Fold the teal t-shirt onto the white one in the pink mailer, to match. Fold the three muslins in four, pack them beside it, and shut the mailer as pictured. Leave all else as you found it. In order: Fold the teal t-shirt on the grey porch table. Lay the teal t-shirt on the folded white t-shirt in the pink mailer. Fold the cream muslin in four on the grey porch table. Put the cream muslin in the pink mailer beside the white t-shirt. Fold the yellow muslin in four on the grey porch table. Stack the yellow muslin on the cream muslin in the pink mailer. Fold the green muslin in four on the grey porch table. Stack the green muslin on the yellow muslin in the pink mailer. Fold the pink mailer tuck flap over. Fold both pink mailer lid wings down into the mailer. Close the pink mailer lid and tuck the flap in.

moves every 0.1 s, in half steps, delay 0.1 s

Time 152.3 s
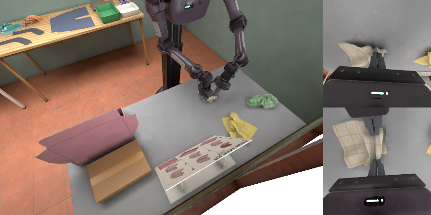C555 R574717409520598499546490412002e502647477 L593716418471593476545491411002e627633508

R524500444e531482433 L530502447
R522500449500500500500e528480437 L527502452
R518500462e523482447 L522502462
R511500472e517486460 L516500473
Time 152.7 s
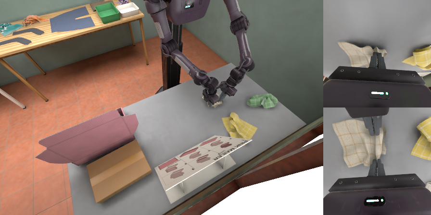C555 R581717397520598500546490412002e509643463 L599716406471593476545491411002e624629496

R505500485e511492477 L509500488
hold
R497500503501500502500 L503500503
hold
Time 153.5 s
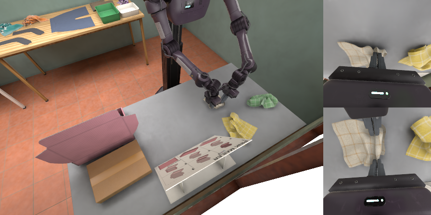C555 R582717394519598500546491411002e511641458 L600716404471593476545491411002e622627491

R495468504497500499500 L500466506497498497500
R494456506495498498500 L499456509494500496500
R493450511493498498500 L498452511494500496500
R493448511492500496500 L498448511494500494500
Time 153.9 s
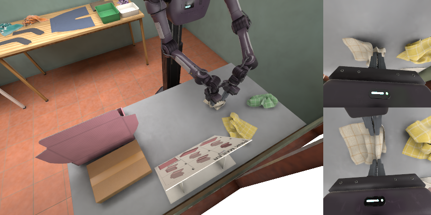C555 R582710395522598497546487412002e509643461 L600709404473592473545488412002e625628495

R491448512492500496500 L497448514492500495500
R490448514490500495500 L495448515492500495500
R491448516490500495500 L494448517489498493500
R488450519488500496500 L493452522489498493500
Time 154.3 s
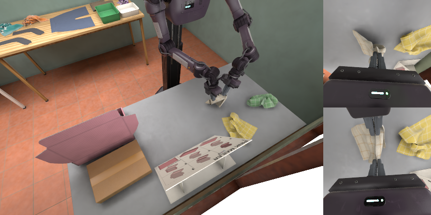C555 R580698398525596490545479413002e505645467 L599697406476591467545480413002e630628502

R487454522487500494500 L491456522487500494500
R485470523487498494500 L490470525486500492500
R484490525487498494500 L489488528488500491500
R482512528487500494500 L488512530489500493500
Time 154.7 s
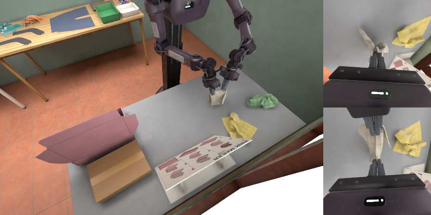C555 R578690402529594481544469416002e497647473 L596690411481589458544469415002e634629511

R481528530489500493500 L484528533489498493500
R482536532490500495500e436500504 L485536535489498493500
R480538533490500495500e435498496 L486538537489500493500
R480536533490500495500 L485538535492500495500
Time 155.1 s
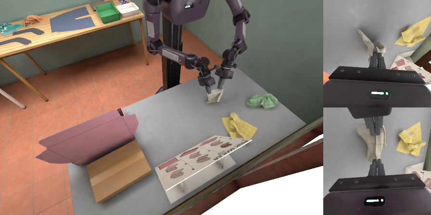C555 R575696409533590473542460418002e484648476 L593696418484586451542461418002e635631521

R480536533492500496500 L485534535492498495500
R481534530492500496500 L487534535492498495500
R481534530492500496500 L487534535492498495500
R481534530490500497500 L485534535492500495500
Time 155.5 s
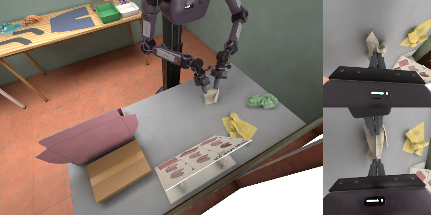C555 R571704416537587468541454421002e473647476 L589703425487583446541455421002e636631529

R480534533490500497500 L485532535492500495500
R480532533492500496500 L485530535492498495500
R480530533492500496500 L484530538492498495500
R478530538492500496500 L483530540492498496500
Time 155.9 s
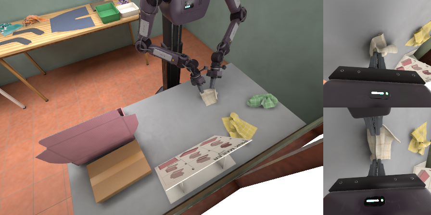C555 R567711422539584463539448424002e465645477 L586710432490580441539449424002e635632535

R476528541492500496500e473490508 L482528543492500496500
R478524538493500498500e479492506 L482524543494500496500
R480520533494500500500e484494508 L485518535494498496500
R488512519496500499500 L493510522
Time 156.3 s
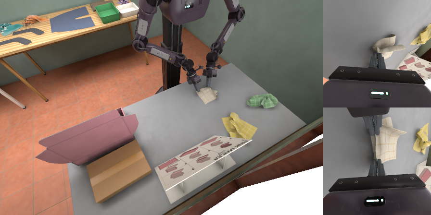C555 R563716431541581459538443427002e460643479 L581716440491577437538444426002e633632539

hold
hold
hold
hold
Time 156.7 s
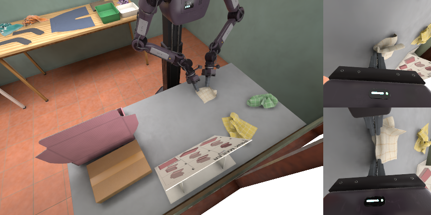C555 R563717432542580458537442427002e459643479 L581716441492576436538443427002e632633541

R502488489501500502500 L507488491502500499500
R508472476503500503500 L513472478504500501500
R512460468505500502500 L518460472504498501500
R514454469505500502500 L518454472504498501500
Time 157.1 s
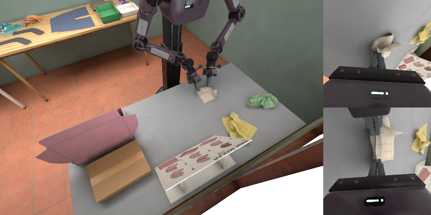C555 R564713429541581459538444426002e460643479 L582713438491577437538444426002e634632540

R509452478503500503500 L514452480505498502500
R503450486503500503500 L510450488505500502500
R501450491506500504500e502500493 L506448494507500502500
R499448496506500504500 L504448499
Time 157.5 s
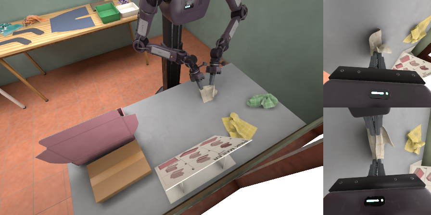C555 R566703425540584462539447424002e461644478 L585702434490579440539448424002e637630538

R497448499504500505500 L501448502505498502500
R496448501504500505500 L501446502507498502500
R497446499505500502500 L503446501507500502500
R496448501505500502500 L501446502
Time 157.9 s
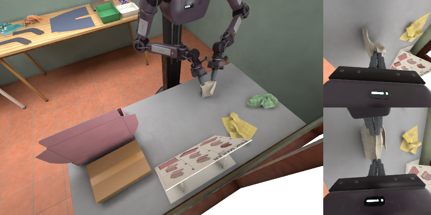C555 R566691424538586466540451423002e462644477 L585691434488582443540452422002e639628538

R496446506503500503500 L499444509504498501500e509492490
R491442512503500503500 L497442514504498501500
R487442517 L494442519504500501500
R487446522503500501500 L491446522
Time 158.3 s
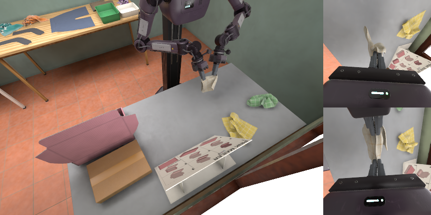C555 R566679426536588468541454421002e464645479 L584679435487583446541455421002e640627536

R488456519 L493454522502498499500
R489468517 L494466519502498499500
R493482509501500502500 L498482511
hold
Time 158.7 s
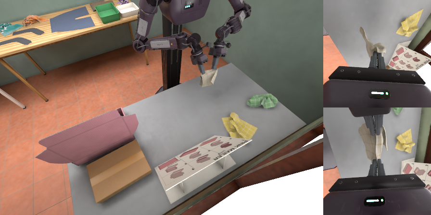C555 R564671430536588469541455421002e462644477 L582670439486584447541456420002e640627535

hold
hold
hold
hold
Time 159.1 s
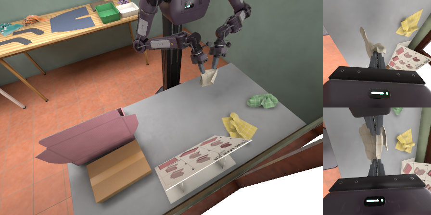C555 R564670430536588470542456421002e462644477 L582670439486584447541456420002e640627534

B500497500
B500492500
B500485500
B499479500
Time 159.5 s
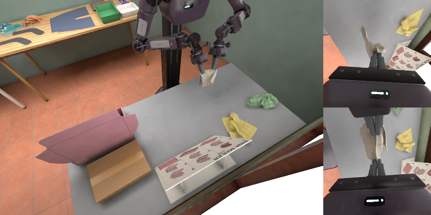C555 R562670429536588470542456421002e461644476 L580670438486584447541456420002e639627534

B499474500
B499470500
B499465500
B499461499
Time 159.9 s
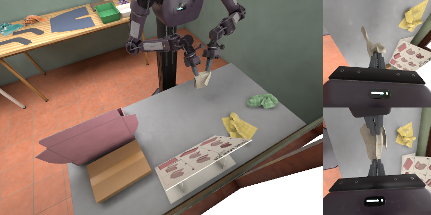C555 R551670424536588470542456421002e451644471 L569670433486584447541456420002e629627529

B499456499
B499452500
B499448500
B499445500
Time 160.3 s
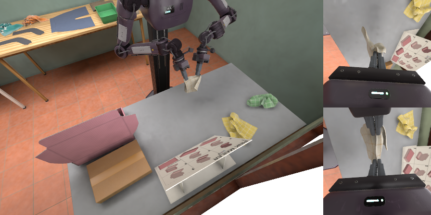C555 R532670415536588470542456420002e433644463 L551670424486584447541456420002e612627520

B499442500
B499439500
B499437499
B498435499
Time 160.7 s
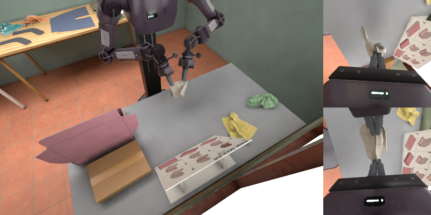C555 R509670403536588470542456420002e410644452 L527670412486584447541456420002e588627509

B498433499
B498432500
B499432500
B499432500
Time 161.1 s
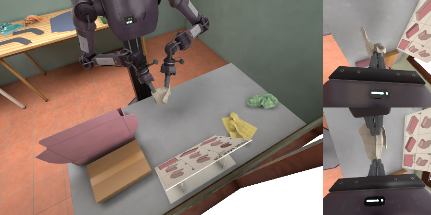C555 R481670391536588470541456420002e383644439 L500670399486584447541456420002e562627496

B498431499
B498432499
B499434500
B499436500
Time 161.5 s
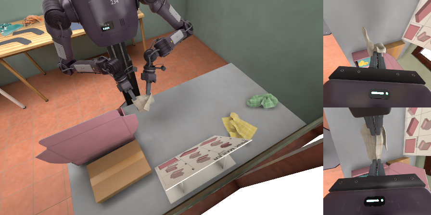C555 R453670377536588469541456420002e355644426 L472670386486584447541456420002e534627483

B498437500
B498439500
B499442500
B499446499
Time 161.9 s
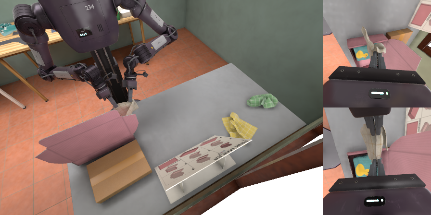C555 R428670365536588470541456420002e330644414 L447670374486584447541456420002e509627471

B499449499
B499453500
B499457500
B499461500
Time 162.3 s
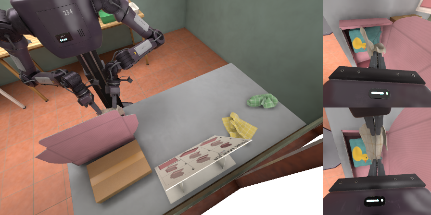C555 R408670356536588470541456420002e309644404 L427670364486584447541456420002e488627460

B499466500
B499471500
B499476499
B500481500
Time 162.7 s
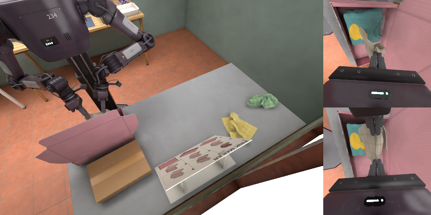C555 R395670349536588470541456420002e295644398 L413670358486584447541456420002e474627454

B500487500
B500492500
hold
hold
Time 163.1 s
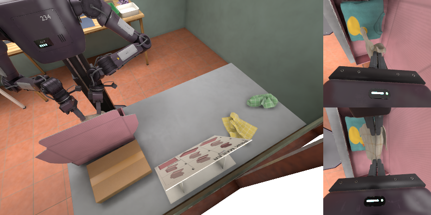C555 R390670347536588470541456420002e289644395 L409670356486584447541456420002e468627451

R501498502500500500500 L501500502500500500500
hold
R496500501 L499498503
hold
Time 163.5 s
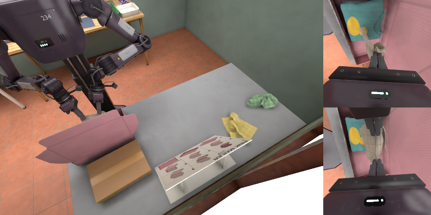C555 R391670347536588470541456420002e290644395 L409670356486584447541456420002e468627451

hold
hold
hold
hold
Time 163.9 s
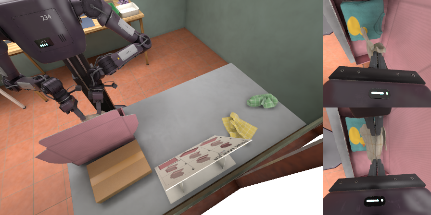C555 R390670347536588470541456420002e289644395 L409670356486584447541456420002e468627451

R498500501
hold
hold
hold
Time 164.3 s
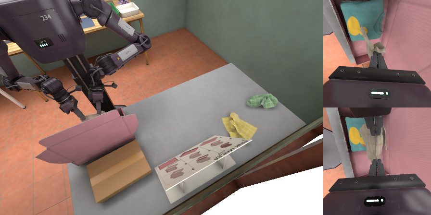C555 R390670347536588470541456420002e289644395 L409670356486584447541456420002e468627451

R490500491498500501500 L491500493499500498500
R480500480497500499500 L482500481
R476502475497500497500 L478502476497498497500
R475502473 L476504475
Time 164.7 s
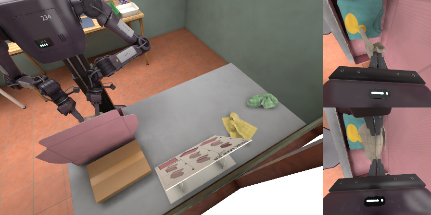C555 R388671344536588469541455421002e290644399 L406670353486583447540455420002e466628448

R474502469496500499500 L475504473497498497500
R472504465495500498500 L476504468494500496500
R472506463495500498500 L475506467
R474508465494502500500 L477508466497498497500
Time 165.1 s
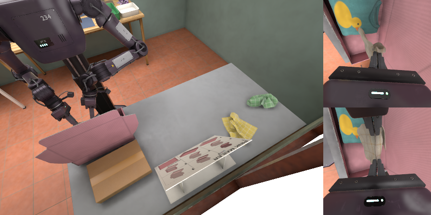C555 R383672337538586467540452422002e295644412 L401671346488582444539452422002e462632442

R474508463494502500500 L478508463494498496500
R473510461495500498500 L478510463494498496500
R476510464495500498500 L481510466494498496500
R481510464493502498500 L484510468494498496500
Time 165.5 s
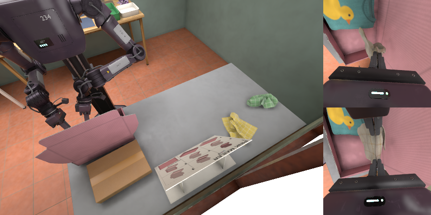C555 R378674328539585463539449424002e305644421 L396673338491580441539449424002e459633435

R483512466495502498500 L486512469
R486510467495500498500e530502500 L489512470497500497500
R492510471495500498500e516504492 L494512472494500496500
R494512472493500498500e500506483 L499514473494498496500
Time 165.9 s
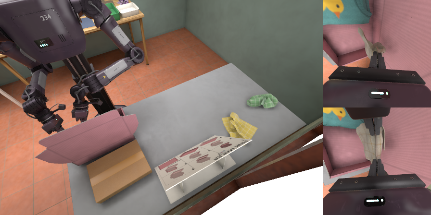C555 R375677321540582460538445426002e313643423 L393676330492579439538446425002e458632429

R498518471493500498500e489508476 L503518473494498496500
R501522468495500498500e490508474 L505524473494500496500
R504526469494502496500e496508476 L506528470495500498500
R504530471492502496500 L509532471495498498500
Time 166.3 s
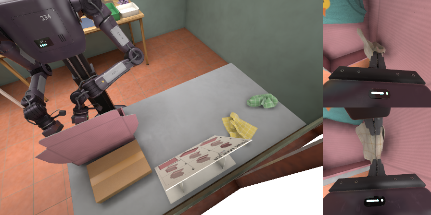C555 R375682314542580457537442428002e313645419 L393681324494576436537442428002e458630424

R502532476 L507534478495498498500
R501530480496500499500 L506532483495500498500
R499530492 L502532495
R497530503503500501500 L500532506503498501500
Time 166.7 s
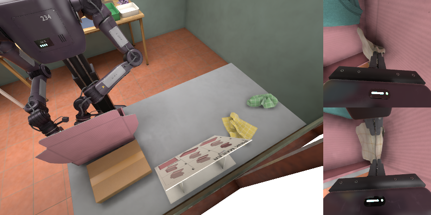C555 R376689309543578454536439430002e313646416 L394688319495574433536439429002e457629420

R491528516508500504500 L496532518508498504500
R487528524511500507500 L491530527512500504500
R486528526514502508500 L489530529515500505500
R486526526513502506500 L491530527513498506500
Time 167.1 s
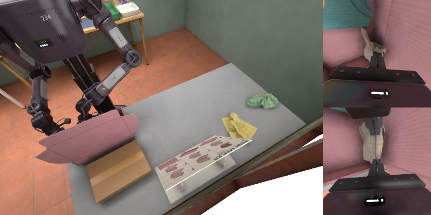C555 R374696313540582460538445426002e313646416 L392695322493578438538445426002e455631421

R487528528513500506500 L491530529513498506500
R487528528512500509500 L491528529513500506500
R486526526512500509500 L491528529513500506500
R488524526511500507500 L491528529513498506500
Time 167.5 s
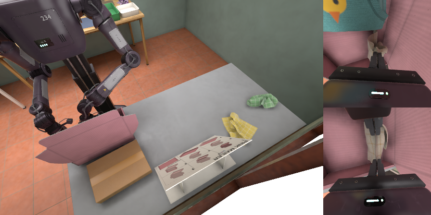C555 R371702319536588468541454421002e313646417 L390701328489583446540454421002e453634423

R489524528513500506500 L492528531513498506500
R489526529513500506500 L492526531513500506500
R488526530514500508500 L491528533515500505500
R488526530515500507500 L489528534515498505500e489506504
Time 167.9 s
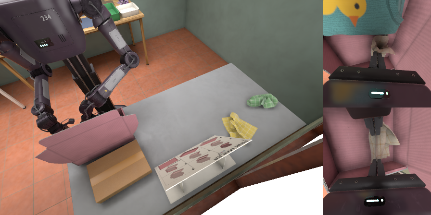C555 R369708325532592476543464417002e314645418 L387707334484587454542464417002e450636425

R486526533517500506500 L488528536517498506500
R484526533517500506500 L488530538519500506500
R487522528515500507500 L490526531517500505500
R491516522511500507500 L494518524512500504500
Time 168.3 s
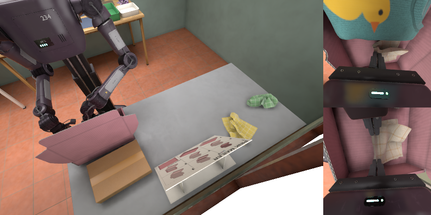C555 R366714332528595488544476413002e316645419 L384713341480592465544476413002e447638426

R494508513506500504500 L497510516507500502500
hold
hold
hold
R497496499500500500514 L501500504502498499514
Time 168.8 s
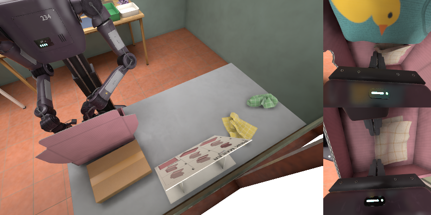C555 R365716334526596492545481413002e316645419 L383715343479593469545481413002e446639427

R498496501 L501498504
R498494501 L500498506
R496494501
R497496503 L499498504
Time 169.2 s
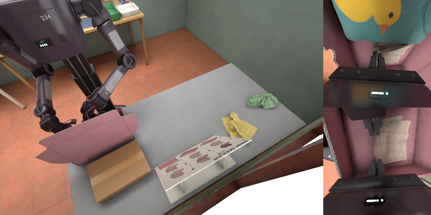C555 R365715334526596492545481413012e317645419 L383715344479593469545481413010e445639427

L499496503
R501498502 L499496503
hold
hold
